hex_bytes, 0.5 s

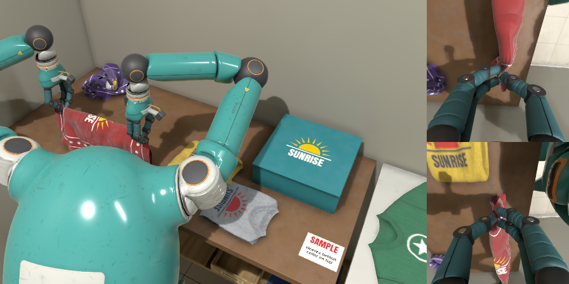R -204 747 835, -5 100 3, -48 0 -88, 0, tips 0 -9 146, 12 4 146, -12 3 147. L -480 749 987, 1 100 1, -46 1 -89, 0, tips 0 11 145, 12 -2 146, -12 -2 146. Base. Camera 897, 0 68 74, 100 0 0

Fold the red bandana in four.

8145CCA2270783E7F1FF28008008008008008008008008008135CEA297037F27FCFFF800800800800800800800800800800800800
